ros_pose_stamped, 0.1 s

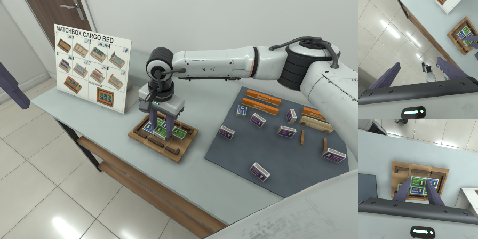R 504 -108 70, 7 6 -100, 79 61 9, 51. L 492 239 306, 0 0 -100, 0 -100 0, 128. Base. Head -22 48. Camera 143 -29 529, 62 -25 -74, -37 -93 0
right_pose: {position: {x: 0.5041, y: -0.1078, z: 0.0696}, orientation: {x: 0.442, y: 0.896, z: 0.040, w: 0.017}}
right_gripper: {position: 0.0509}
left_pose: {position: {x: 0.4919, y: 0.2391, z: 0.3065}, orientation: {x: 1.000, y: 0.001, z: 0.000, w: 0.000}}
left_gripper: {position: 0.1280}
base: {forward: 0.0000, left: 0.0000, turn_left: 0.000}
head: {pan: -0.384, tilt: 0.839}

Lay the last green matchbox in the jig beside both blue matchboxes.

right_pose: {position: {x: 0.5044, y: -0.1086, z: 0.0664}, orientation: {x: 0.442, y: 0.896, z: 0.042, w: 0.019}}
right_gripper: {position: 0.0490}
left_pose: {position: {x: 0.4918, y: 0.2389, z: 0.3066}, orientation: {x: 1.000, y: 0.001, z: 0.000, w: 0.001}}
head: {pan: -0.386, tilt: 0.840}
